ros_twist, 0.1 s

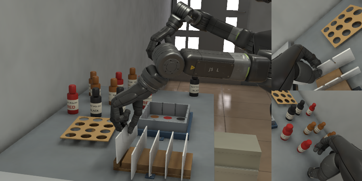R 530 -168 983, 0 0 -100, 98 21 0, 44, tips 15 17 124, 23 76 125, 6 76 125, -10 40 66, -21 39 60. L 709 443 896, 0 0 -100, -96 29 0, 0, tips 15 -39 124, 24 -52 126, 7 -53 125, -10 -40 64, -21 -39 58. Base. Camera 767 1329 1243, -9 -96 -26, -100 8 2

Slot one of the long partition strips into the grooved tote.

right_twist: {linear: {x: 0.000, y: 0.000, z: 0.000}, angular: {x: 0.00, y: 0.00, z: 0.00}}
right_gripper: {position: 0.044}
right_thumb: {thumb_x: 0.000, thumb_y: 0.000, thumb_z: 0.000}
right_index: {index_x: 0.000, index_y: 0.000, index_z: 0.000}
right_middle: {middle_x: 0.000, middle_y: 0.000, middle_z: 0.000}
right_ring: {ring_x: 0.000, ring_y: 0.000, ring_z: 0.000}
right_little: {little_x: 0.000, little_y: 0.000, little_z: 0.000}
left_twist: {linear: {x: -0.098, y: -0.203, z: 0.049}, angular: {x: -0.02, y: -0.05, z: -0.01}}
left_gripper: {position: 0.000}
left_thumb: {thumb_x: 0.000, thumb_y: 0.000, thumb_z: 0.000}
left_index: {index_x: 0.000, index_y: 0.015, index_z: -0.003}
left_middle: {middle_x: 0.000, middle_y: 0.000, middle_z: 0.000}
left_ring: {ring_x: 0.000, ring_y: 0.001, ring_z: -0.011}
left_little: {little_x: 0.000, little_y: 0.000, little_z: 0.000}
cmd_vel: {linear: {x: 0.000, y: 0.000}, angular: {z: 0.00}}
